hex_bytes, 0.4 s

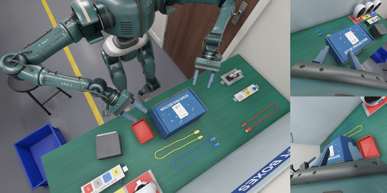R -15 654 230, 78 51 -36, -62 69 -37, 60. L 289 671 400, -17 66 -73, -97 0 23, 60. Base. Camera 897, 2 90 44, 100 -2 0

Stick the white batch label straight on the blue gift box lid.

8008008008008008007397206125F49298516F2754800800800
